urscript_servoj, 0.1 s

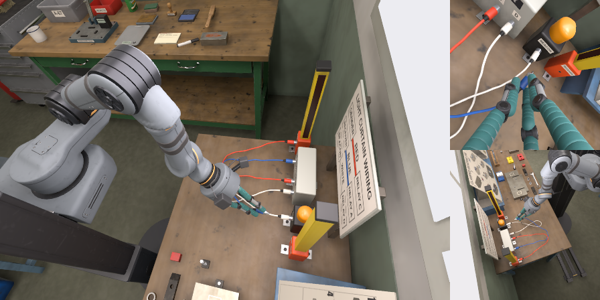R joints 15 89 56 124 3 -44 101, 119 -507 94, -7 -61 -79, -7 -78 62, 17. Torso joints 909. Base. Camera -110 -546 794, 51 22 -83, 20 -97 -13
servoj([0.2666, 1.5560, 0.9727, 2.1604, 0.0504, -0.7602, 1.7599])
rq_move(220)
set_torso([0.909])
set_base([0.000, 0.000, 0.0000])

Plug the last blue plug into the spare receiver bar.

servoj([0.4280, 1.5458, 0.9838, 2.1016, -0.1964, -0.7113, 1.7854])
rq_move(237)
